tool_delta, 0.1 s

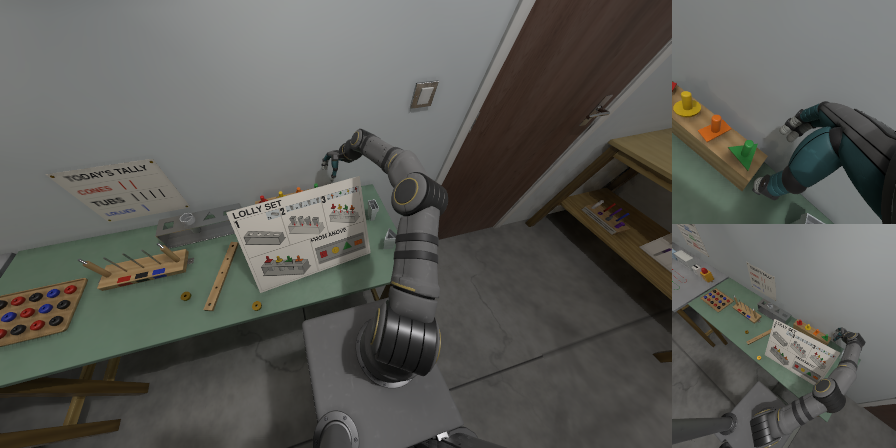R -30 568 675, -31 94 -15, -43 0 90, 59, tips 13 3 104, 18 75 105, 3 75 105. Base. Camera 756, 0 80 60, 100 0 0

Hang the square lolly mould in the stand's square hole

R502500500500500500501t500500500i500500500m500500500 B501484500
